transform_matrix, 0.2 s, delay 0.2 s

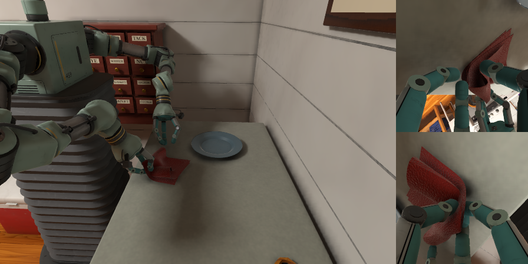R 389 -204 35, 40 23 -89, -91 24 -35, 0, tips 0 -13 147, 5 2 147, -5 4 147. L 424 -39 45, 9 -61 -79, 96 -16 24, 23, tips 0 34 146, 10 -6 147, -10 -6 147. Camera 584 -812 500, -3 88 -47, 100 4 1
right matrix: -0.134 -0.906 0.402 0.389 -0.943 0.241 0.231 -0.204 -0.306 -0.348 -0.886 0.035; gripper: 0.000; thumb: 0.000 -0.013 0.147; index: 0.005 0.002 0.147; middle: -0.005 0.004 0.147
left matrix: 0.274 0.957 0.094 0.424 0.779 -0.163 -0.606 -0.039 -0.564 0.240 -0.790 0.045; gripper: 0.023; thumb: 0.000 0.034 0.146; index: 0.010 -0.006 0.147; middle: -0.010 -0.006 0.147

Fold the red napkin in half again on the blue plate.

right matrix: -0.135 -0.906 0.401 0.389 -0.943 0.242 0.230 -0.204 -0.305 -0.347 -0.887 0.034; gripper: 0.037; thumb: 0.000 0.015 0.128; index: -0.028 -0.017 0.116; middle: 0.029 -0.017 0.115
left matrix: 0.256 0.932 0.257 0.416 0.856 -0.094 -0.508 -0.056 -0.450 0.350 -0.822 0.055; gripper: 0.022
